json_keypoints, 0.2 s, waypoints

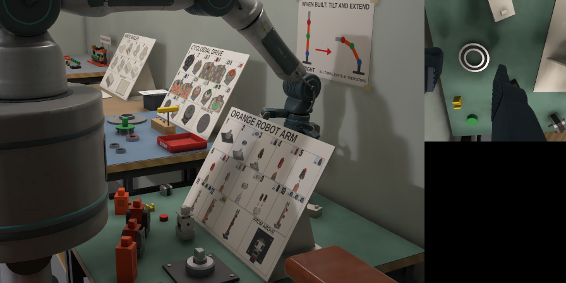R 711 85 74, -8 2 -100, -97 24 8, 67. Base. Camera -110 -1064 567, 43 86 -27, 89 -45 0
{"arm": {"points": [720.8, 82.7, 194.1, 753.6, 74.9, 71.0, 669.4, 95.9, 78.0]}, "base": [0.0, 0.0, 0.000]}

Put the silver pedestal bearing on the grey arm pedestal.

{"arm": {"points": [721.7, 81.8, 185.1, 755.3, 74.7, 62.1, 670.8, 94.2, 68.7]}, "base": [0.2, -0.1, 0.000]}
